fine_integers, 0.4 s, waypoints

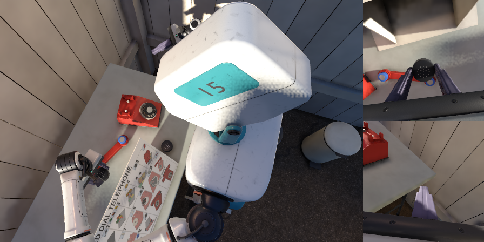R 509 -454 115, 75 45 -49, 61 -75 25, 0. L 472 220 157, 0 0 -100, 14 99 0, 56. Base. Camera 114 216 1058, 13 -34 -93, -94 -33 -1
50898,-45402,11528,-23849,-10452,-15177,0,47228,22007,15748,-2127,-31332,-47,5608,0,0,0

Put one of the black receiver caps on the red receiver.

51111,-40192,12115,-24061,-10862,-14581,4000,51560,21977,13441,-2127,-31332,-40,4609,6,3,5
